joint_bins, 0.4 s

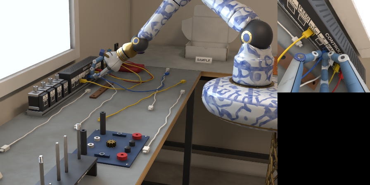R joints 39 56 32 100 -5 -19 40, 721 -103 56, 80 7 -59, 28 -92 27, 6, tips 0 -15 145, 4 2 141, -10 10 146. Torso joints 583. Base. Camera 69 1492 527, 26 -92 -31, -96 -27 2

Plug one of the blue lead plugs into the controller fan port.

118 123 117 129 134 123 122 1 128 128 128 129 129 129 129 127 127 128 128 128 128
